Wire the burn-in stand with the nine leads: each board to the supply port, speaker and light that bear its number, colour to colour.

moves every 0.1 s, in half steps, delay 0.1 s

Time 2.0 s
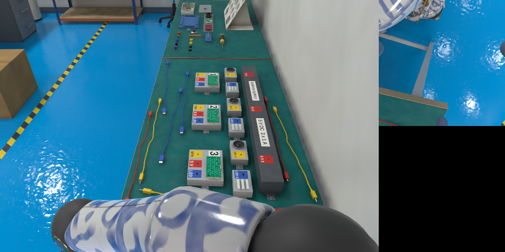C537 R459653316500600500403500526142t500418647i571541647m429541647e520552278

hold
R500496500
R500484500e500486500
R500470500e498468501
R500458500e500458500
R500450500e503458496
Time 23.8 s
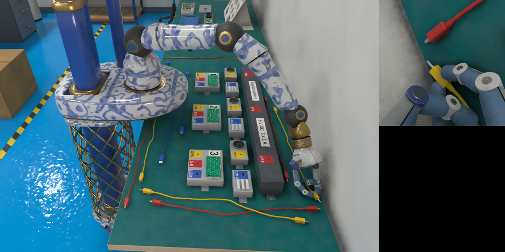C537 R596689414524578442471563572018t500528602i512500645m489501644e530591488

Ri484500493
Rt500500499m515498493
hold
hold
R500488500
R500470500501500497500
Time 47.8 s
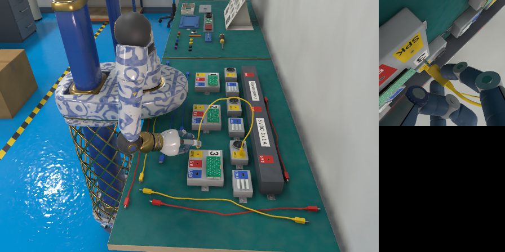C537 R504672454582539542526409533017t500528602i514499645m491498643e463569443

hold
hold
hold
hold
hold
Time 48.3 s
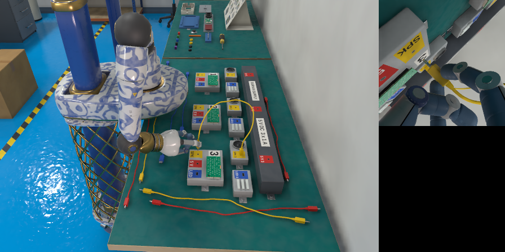C537 R504672454582539542526409533017t500528602i514499645m491498643e463569443

R499508498
R498518496503500501500
R499518498
R500512500
R500510500
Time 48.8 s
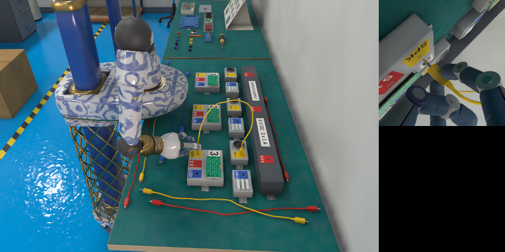C537 R504675454582539542526409532017t500528602i514499645m491498643e463572442

R500510500
R500516500
R500520500
R500514500
hold
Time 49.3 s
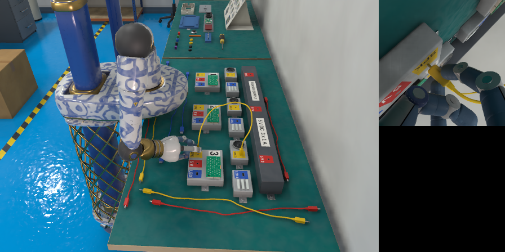C537 R504679453582538542526409532017t500528602i513500645m491499644e463575441

R500504500
hold
hold
Rt500501501i501502499m499502498
Rt500501500i509505499m491505499
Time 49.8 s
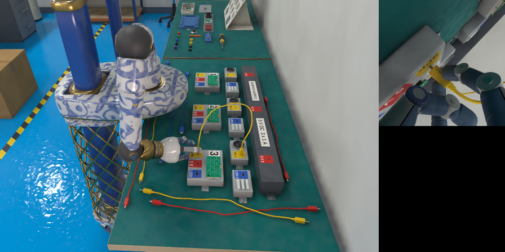C537 R504679453582538542526409532017t500528602i513501645m491501644e463576441

Rt500500499i510505499m490505499
Ri510505498m490505498
Ri506506501m491507502
Rt500500501i500504502m497505503
Ri497503503m500504504
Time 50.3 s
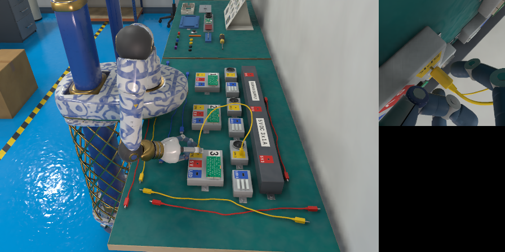C537 R504680453582539542527409532035t500528601i524509644m478509643e463576440

hold
Ri497501501m502501501
hold
hold
R499490498494500512500
R497482499489500523500
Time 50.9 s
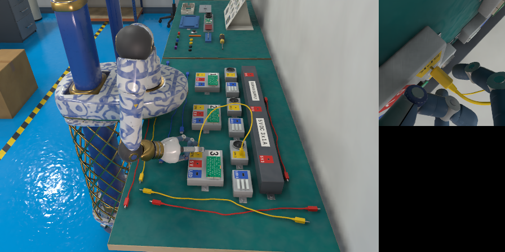C537 R504679453582540542528409532033t500528602i520511646m480512646e464573442

R496478502486500527500
R498480501488500526500
R500488500492500517500
R500496500
hold
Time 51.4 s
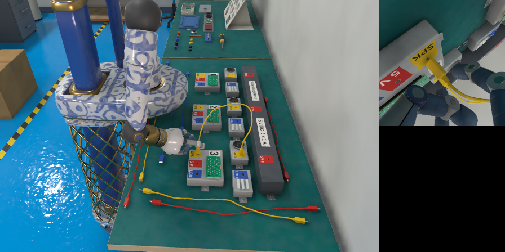C537 R503676453572559536545420541033t500528602i520511646m480512646e469561449

hold
Ri491495500m509495500
Ri486492496m514492497
Ri485491495m515492496
Ri486492494m515492494
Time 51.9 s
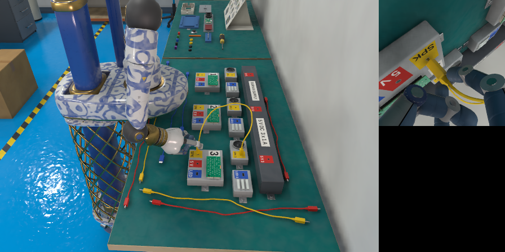C537 R503676453572559537544420541016t500528602i509505644m491505644e469561449

Ri487493494m511493494
Ri485492491m516492491
Ri485492491
hold
Rt500500499m515495491
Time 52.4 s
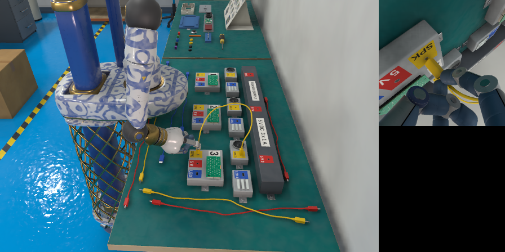C537 R503675453572559537544420541012t500528602i508502644m493502644e469560449

Ri484494491
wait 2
R499510498
R499514498
R498516496
R500514496
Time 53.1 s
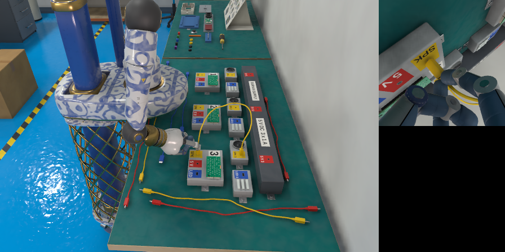C537 R502677453572558537544420541013t500528601i507504645m493503645e469562448

R498514496
R498518496
R498526496
R499534494
R501530497499500503500
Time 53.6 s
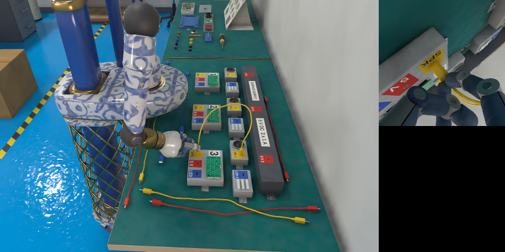C537 R501678452573557537543419540020t500528601i506511646m492510646e469564447

Rt500500501
hold
hold
R510510502
R512498503
R511492504
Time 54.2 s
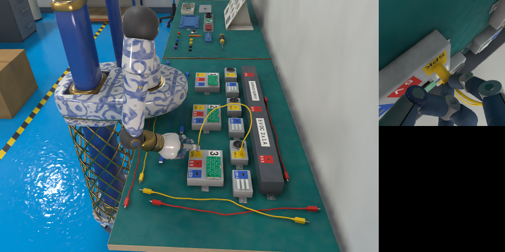C537 R501679452573557538542419540022t500528602i506514646m491512646e468565446

R507492501
R504496498i484491490m516493490
Ri484494491m516497491
Ri483496490
hold
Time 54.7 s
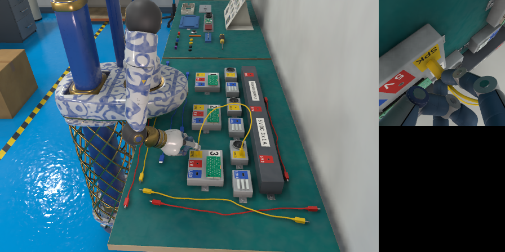C537 R502677453572558537544420541013t500528602i507504645m493503645e469562448

Ri501501498m498502499
Ri510505499m490505499
R499502498
Ri510504499m490505499
Ri509505501m492506501
Ri505503502m495504502
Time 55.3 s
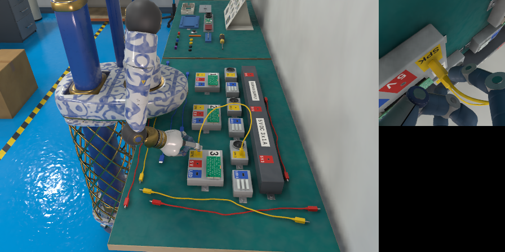C537 R502677453572559537544420541029t500528602i518509644m482509644e469562448

Rt500500499i502502503m498503503
hold
hold
Rt500500501i499500500
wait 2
R491490495
R480478490
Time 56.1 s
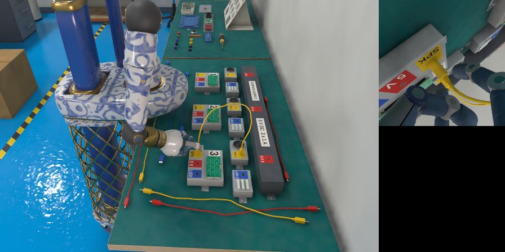C537 R501676452572559537544420541033t500528602i520512647m480512646e469562449

R459460479
R447442472e466462521
R450428475
R460424481
R480440490
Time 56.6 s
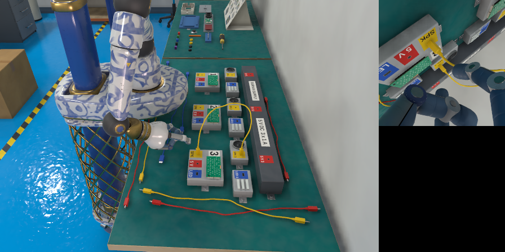C537 R490660446572559536545420541033t500528602i520512647m480512646e462551455

R495460498
R502480499
hold
hold
hold
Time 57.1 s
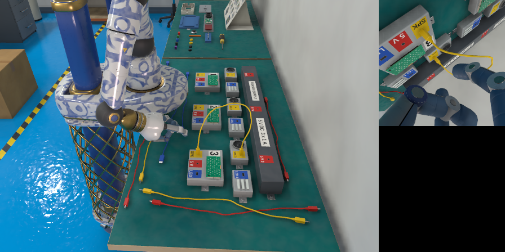C537 R489655446572559537544420541033t500528602i520512647m480512646e462547459

hold
B494501500
B482502500
B470504500
B459505500
B450507500
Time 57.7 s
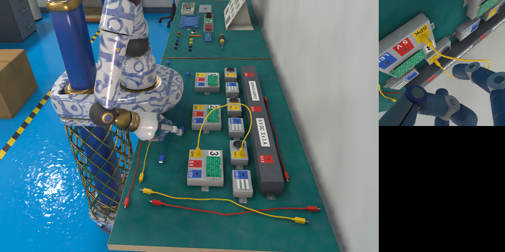C537 R480655447572559537544420541033t500528602i520512647m480512646e450548461

B443507500
B439508500
R498500501 B437508500
B437508500
B441508499
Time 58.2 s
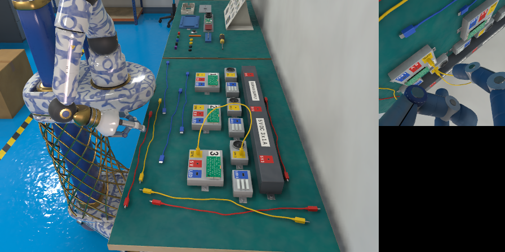C537 R448655454572559537544420541033t500528602i520512647m480512646e417548467

B447507499
B456506500
B466504500
B477503500
B489501500
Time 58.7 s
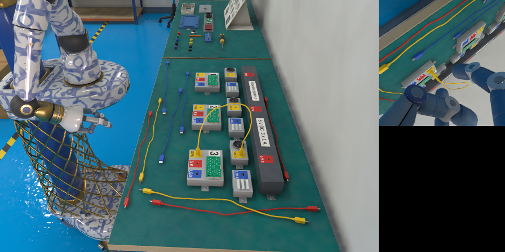C537 R423655458572559537544420541033t500528602i520512647m480512646e395548471

hold
hold
hold
hold
hold
